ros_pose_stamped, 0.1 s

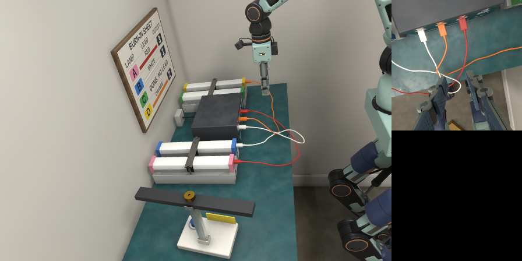R 441 -103 982, 0 0 -100, -1 -100 0, 35. Base. Camera 391 916 1566, 27 -77 -58, -96 -18 -21
pose: {position: {x: 0.4412, y: -0.1027, z: 0.9824}, orientation: {x: -1.000, y: 0.007, z: -0.002, w: 0.001}}
gripper: {position: 0.0349}
base: {forward: 0.0000, left: 0.0000, turn_left: 0.000}

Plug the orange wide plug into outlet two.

finished: true
